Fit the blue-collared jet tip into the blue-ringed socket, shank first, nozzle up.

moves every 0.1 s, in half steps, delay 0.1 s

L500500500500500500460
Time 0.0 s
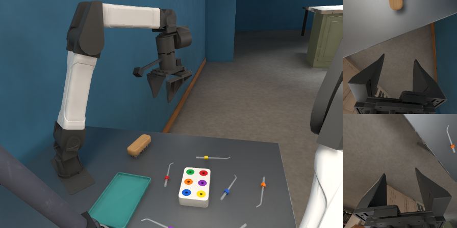C527 R582579322500600501437499578075 L488579436501600500436501577075

L514502486496494499460
L536504464489484498464
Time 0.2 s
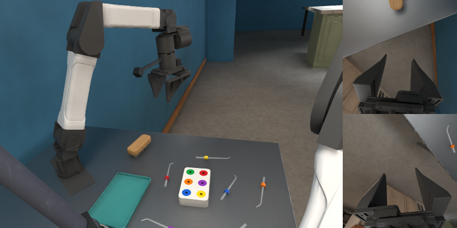C527 R582579322500600501437499578075 L488579436501600500436501577054

L562508442483474495500
L588510418476466493500
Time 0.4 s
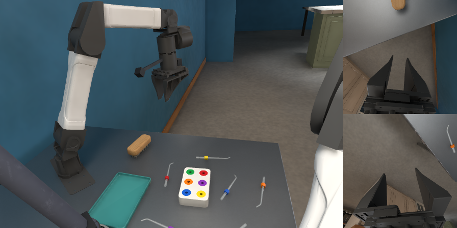C527 R582579322500600501437499578075 L490579435501600499435502576028

L600514399472462493500
L607516384471460495500
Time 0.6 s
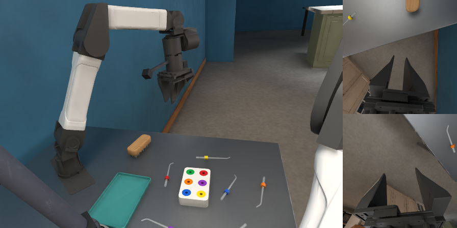C527 R582579322500600501437499578075 L497580429503600494431506572028

L610516372468460499500
L615512368468460501500
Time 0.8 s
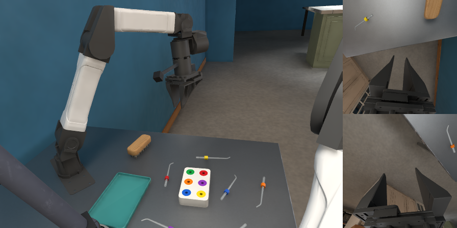C527 R582579322500600501437499578075 L504582421505599488426511566028

L613512363468460505500
L605512353467460508500
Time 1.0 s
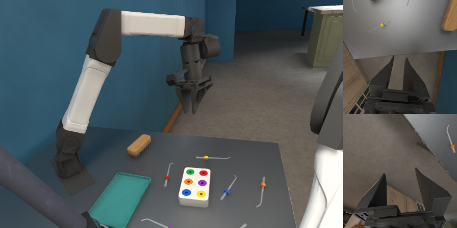C527 R582579322500600501437499578075 L513583412506598482422516560028

L593516344467462514500
L582518335467464516500
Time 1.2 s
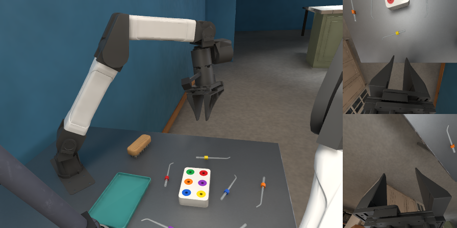C527 R582579322500600501437499578075 L521584402506597476418519554028

L576522336469466520500
L566526339470468523500
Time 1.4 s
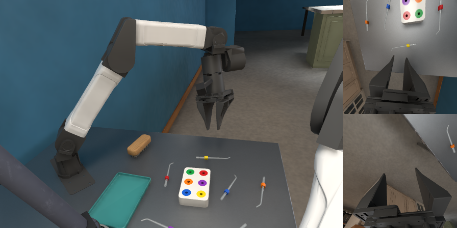C527 R582579322500600501437499578075 L527586390504595470414519548028

L560530356474472522500
L544532378478476523500
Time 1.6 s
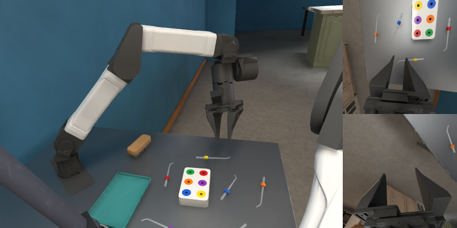C527 R582579322500600501437499578075 L531589378502593464411518542028

L530532405484482521500
L519532428489488517500
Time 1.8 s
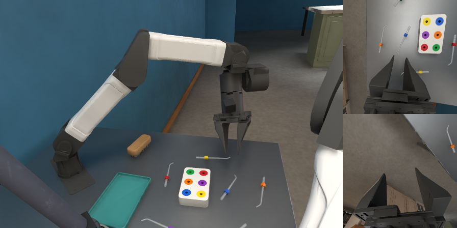C527 R582579322500600501437499578075 L535591369499592460409515537028

L510528450492494513500
L504524469
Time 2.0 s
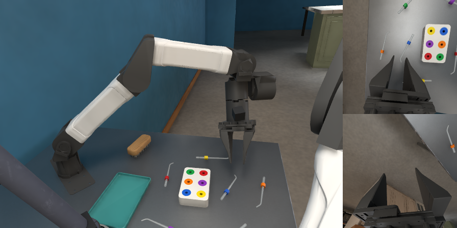C527 R582579322500600501437499578075 L536594364496591458407512535028

L500518483496500506500
L499512492497502503500
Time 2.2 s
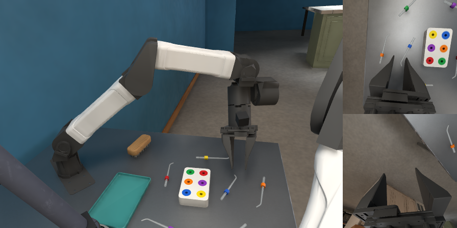C527 R582579322500600501437499578075 L536595362494590457407511535028

L499510498
L499506498498502501500
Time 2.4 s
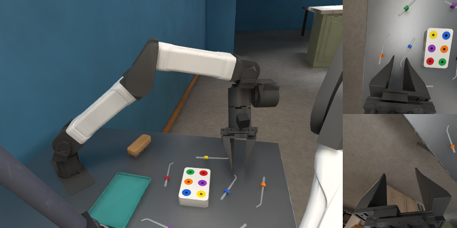C527 R582579322500600501437499578075 L536597361493590457407510535028

L499502498
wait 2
L500518500502508493500
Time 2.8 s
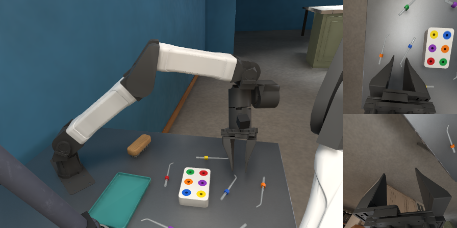C527 R582579322500600501437499578075 L536597361493590457407510535028

L503534501506512487500
L498548501506514487500
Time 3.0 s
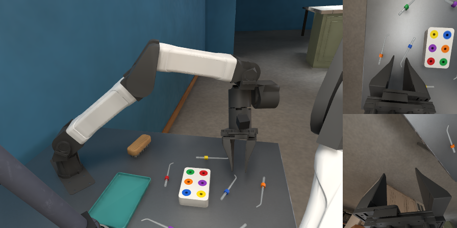C527 R582579322500600501437499578075 L536598361493590457407510536028

L503546501
L501544504505508490500
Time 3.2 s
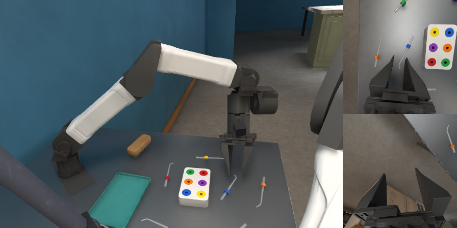C527 R582579322500600501437499578075 L534602361492590458408510539028

L501538504502504495500
L501528504501502497500
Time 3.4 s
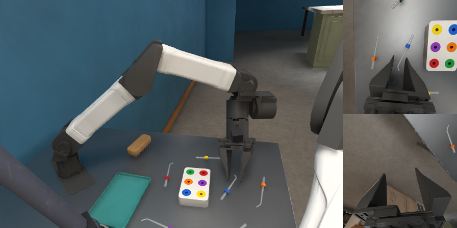C527 R582579322500600501437499578075 L534605361492591459409511540028

L501518502502502499500
hold
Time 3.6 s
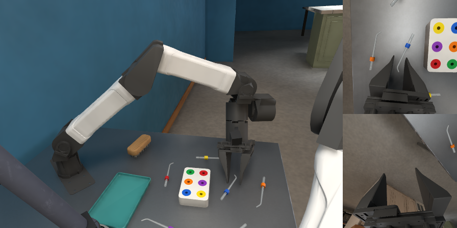C527 R582579322500600501437499578075 L534606361493591458409511540028

hold
L501512502504502499472
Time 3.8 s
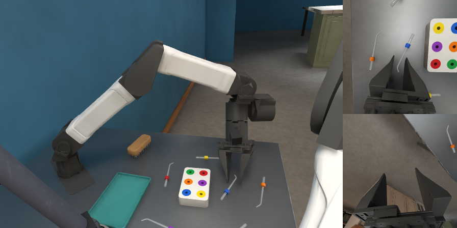C527 R582579322500600501437499578075 L534606361492590458409511540028

hold
hold
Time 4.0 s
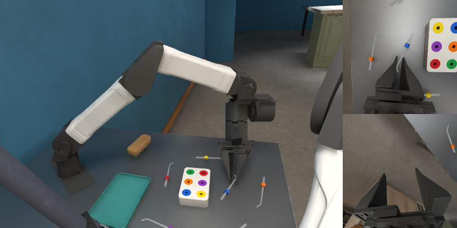C527 R582579322500600501437499578075 L533607361492590458409511540013

hold
hold
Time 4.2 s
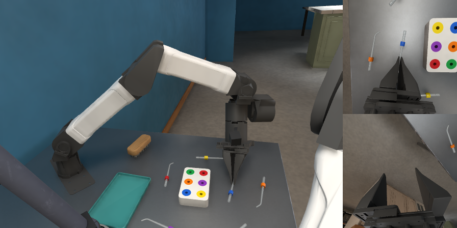C527 R582579322500600501437499578075 L533607361492591458409510541003

hold
L501482502497508491500
L498454501491516482500
L498430501487532462500
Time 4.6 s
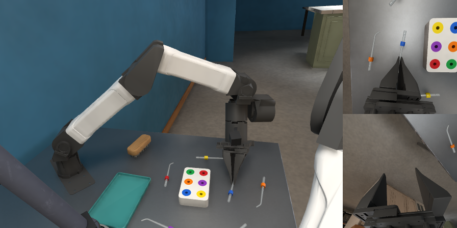C527 R582579322500600501437499578075 L533607361492591458409510541003

L497412497483546445500
L490408495479560429500
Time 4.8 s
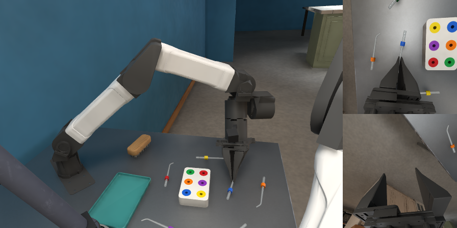C527 R582579322500600501437499578075 L533603361495590457412516544003

L485410499480568418500
L479416501483572410500
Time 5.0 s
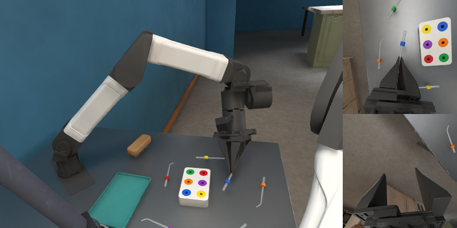C527 R582579322500600501437499578075 L532596361502589454420529552003

L475422502487574409500
L473430503493572407500
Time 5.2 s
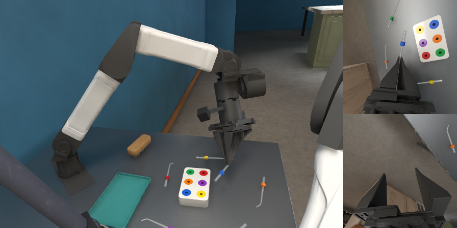C527 R582579322500600501437499578075 L529590362510586449435544562003

L473440503495572406500
L469446502498570405500
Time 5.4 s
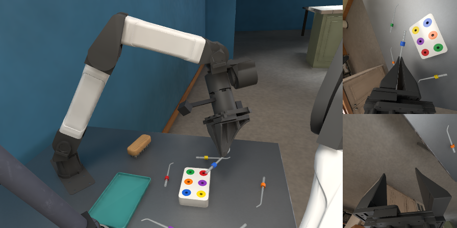C527 R582579322500600501437499578075 L526584362518582445455557569003

L468452501502568404500
L468458501506566402500
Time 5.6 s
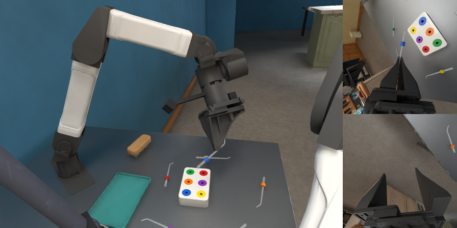C527 R582579322500600501437499578075 L523580362525577441478564574003

L470462500508564402500
L473468501512562400500
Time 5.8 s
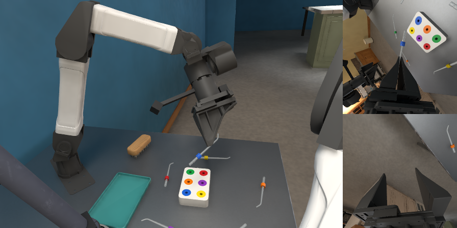C527 R582579322500600501437499578075 L519577362531572438502565576003

L475472500513560400500
L474478499515558399500
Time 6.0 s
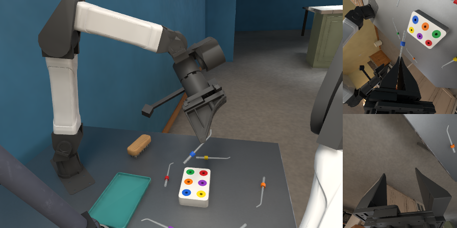C527 R582579322500600501437499578075 L515576363537566434525561575003

L474482499517556398500
L471486495520554400500
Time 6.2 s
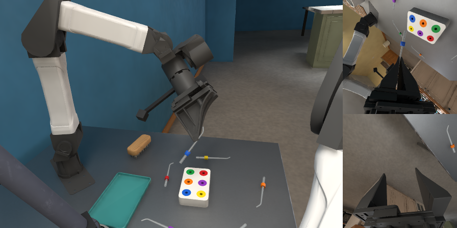C527 R582579322500600501437499578075 L511574363541560431546552572003

L468488494520550402500
L472492493520544412500
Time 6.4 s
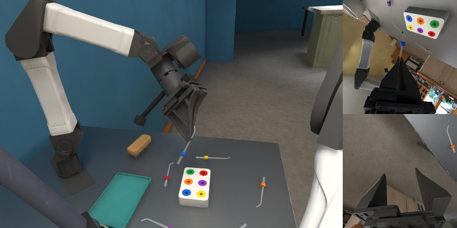C527 R582579322500600501437499578075 L508574363545553428563538568003

L476498492518536424500
L482500491515528440500
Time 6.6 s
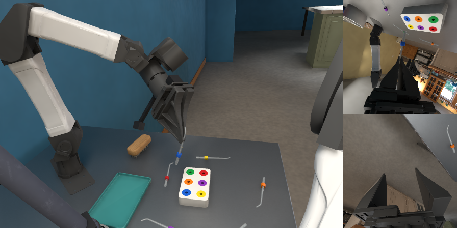C527 R582579322500600501437499578075 L504575362547548426576521562003

L484502491511522454500
L487502494507514466500
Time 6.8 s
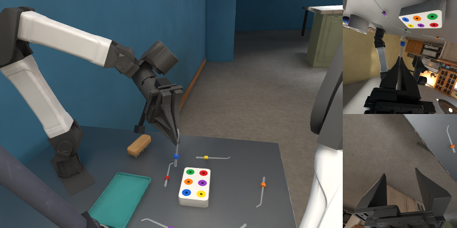C527 R582579322500600501437499578075 L501576361549543424582507557003

L492504496505510477500
L495504498
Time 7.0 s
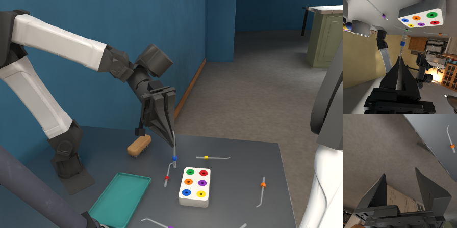C527 R582579322500600501437499578075 L500576361549541423584499554003

L499502498501504491500
hold
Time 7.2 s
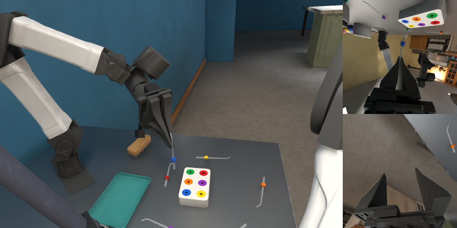C527 R582579322500600501437499578075 L499577361549540423585496552003

L502498499499502496500
hold
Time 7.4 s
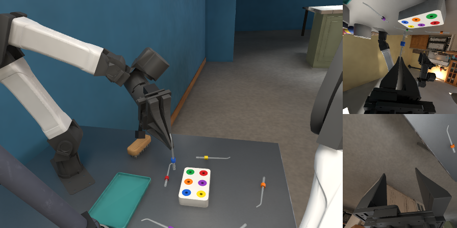C527 R582579322500600501437499578075 L499578361549540423585495552003

hold
L530498483496498489500
L554500468494494483500
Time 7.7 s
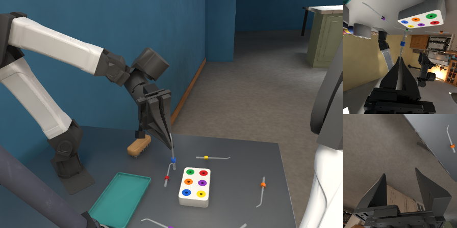C527 R582579322500600501437499578075 L499578361550540423585495552003

L563508457490494482500
L563510457490494482500
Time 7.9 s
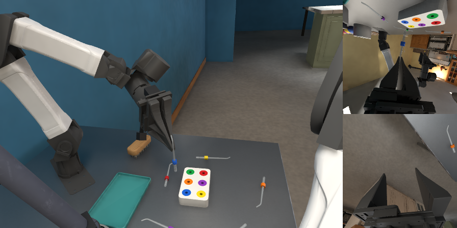C527 R582579322500600501437499578075 L500579359549538422586495551003

L549514464492494488500
L531518472494496494500
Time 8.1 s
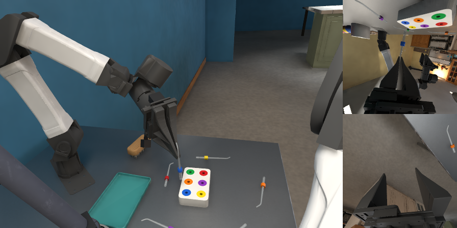C527 R582579322500600501437499578075 L503581355550536421585495552003

L520516484497498499500
L511514496499498503500
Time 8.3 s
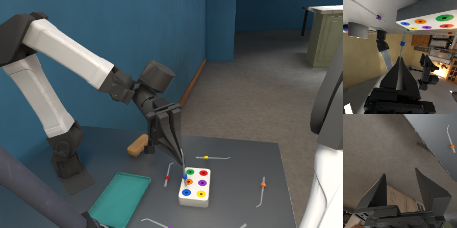C527 R582579322500600501437499578075 L505583352550534420585495552003

L504512501499498504500
L499510503500498506500
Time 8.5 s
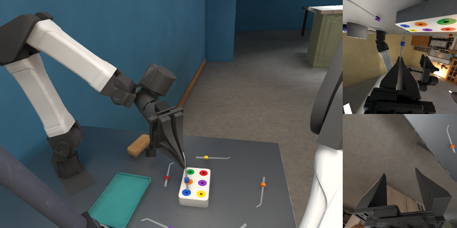C527 R582579322500600501437499578075 L506585351550534420585496552003

L496508501
hold
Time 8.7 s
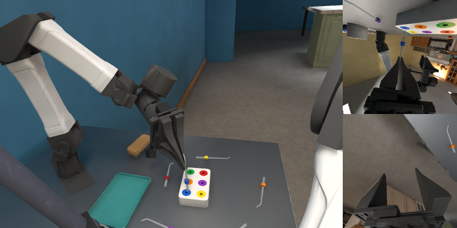C527 R582579322500600501437499578075 L506585351550534420585497552003

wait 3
L496510501500498506500
L496514501500496511500
L494516502
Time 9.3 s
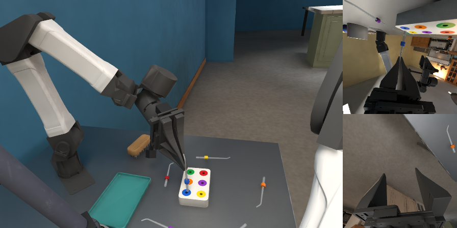C527 R582579322500600501437499578075 L506585351550534420585497552003

L495514504500496511500
L495510504
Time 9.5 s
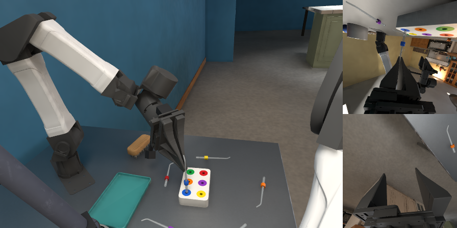C527 R582579322500600501437499578075 L506586351549535420585499552003

L495510504501496508500
hold
